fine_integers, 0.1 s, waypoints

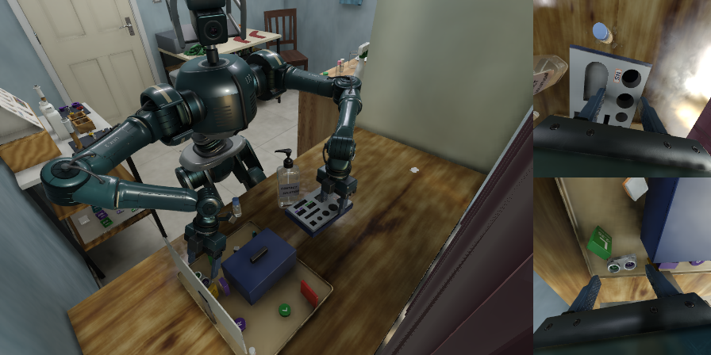R 349 -361 66, 6 -34 -94, 98 19 -1, 78. L 508 30 129, 0 0 -100, 99 -11 0, 58. Base. Camera 799 -509 744, -56 52 -65, 71 71 -5
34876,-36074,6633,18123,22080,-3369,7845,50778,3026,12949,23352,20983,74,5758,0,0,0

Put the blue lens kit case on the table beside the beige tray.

34887,-36195,5955,18158,22057,-3321,7845,50590,1833,10899,23204,21186,94,5284,61,-71,-3
